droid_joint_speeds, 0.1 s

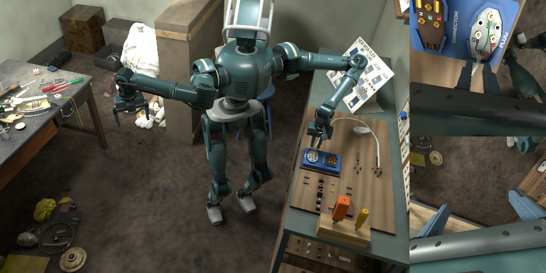R joints 113 13 70 107 65 97 54, 164 -571 345, 0 0 -100, 0 100 0, 110. L joints 97 62 -118 124 -101 70 23, 357 253 83, 1 0 -100, -64 -76 -1, 20. Torso joints 433. Base. Camera 1252 -659 1253, -68 25 -69, 35 94 0

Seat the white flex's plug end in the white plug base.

[0.00, 0.00, 0.00, 0.00, 0.00, 0.00, 0.00, 0.00, -0.02, -0.13, 0.03, -0.11, 0.06, -0.01, -0.32, 0.82, 0.000, 0.000, 0.000, 0.00]
